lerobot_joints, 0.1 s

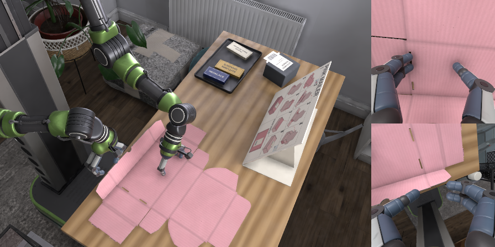R joints -24 -16 118 17 -79 122, 375 -101 913, 13 -26 -96, -21 -95 23, 47, tips 0 -33 130, 12 31 131, -12 31 131. L joints -10 12 71 40 -80 91, 517 72 819, 0 1 -100, -6 -100 -1, 79, tips 0 49 145, 12 -48 147, -12 -47 146. Torso joints 732. Base. Camera 850 -451 1900, -28 53 -80, 86 51 3
{"right_j1.pos": -23.6, "right_j2.pos": -16.0, "right_j3.pos": 118.0, "right_j4.pos": 16.9, "right_j5.pos": -79.0, "right_j6.pos": 121.6, "right_grip.pos": 37, "right_thumb_x.pos": 0.0, "right_thumb_y.pos": -32.6, "right_thumb_z.pos": 129.7, "right_index_x.pos": 11.5, "right_index_y.pos": 31.5, "right_index_z.pos": 131.0, "right_middle_x.pos": -11.5, "right_middle_y.pos": 31.5, "right_middle_z.pos": 131.0, "left_j1.pos": -10.2, "left_j2.pos": 12.0, "left_j3.pos": 71.1, "left_j4.pos": 40.0, "left_j5.pos": -80.3, "left_j6.pos": 90.9, "left_grip.pos": 63, "left_thumb_x.pos": 0.0, "left_thumb_y.pos": 48.8, "left_thumb_z.pos": 145.4, "left_index_x.pos": 11.5, "left_index_y.pos": -47.5, "left_index_z.pos": 146.7, "left_middle_x.pos": -11.5, "left_middle_y.pos": -47.3, "left_middle_z.pos": 146.4, "t1.pos": 732.1, "forward.pos": 0.0, "left.pos": 0.0, "turn_left.pos": 0.0}

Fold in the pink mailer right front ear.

{"right_j1.pos": -21.4, "right_j2.pos": -17.8, "right_j3.pos": 119.0, "right_j4.pos": 16.0, "right_j5.pos": -74.1, "right_j6.pos": 130.0, "right_grip.pos": 37, "right_thumb_x.pos": 0.0, "right_thumb_y.pos": -32.5, "right_thumb_z.pos": 130.2, "right_index_x.pos": 11.5, "right_index_y.pos": 31.6, "right_index_z.pos": 130.9, "right_middle_x.pos": -11.5, "right_middle_y.pos": 31.6, "right_middle_z.pos": 130.9, "left_j1.pos": -10.6, "left_j2.pos": 12.3, "left_j3.pos": 68.2, "left_j4.pos": 39.4, "left_j5.pos": -78.3, "left_j6.pos": 89.5, "left_grip.pos": 75, "left_thumb_x.pos": 0.0, "left_thumb_y.pos": 58.9, "left_thumb_z.pos": 145.2, "left_index_x.pos": 11.5, "left_index_y.pos": -47.4, "left_index_z.pos": 146.8, "left_middle_x.pos": -11.5, "left_middle_y.pos": -58.1, "left_middle_z.pos": 146.6, "t1.pos": 730.8, "forward.pos": 0.1, "left.pos": 0.0, "turn_left.pos": 0.0}
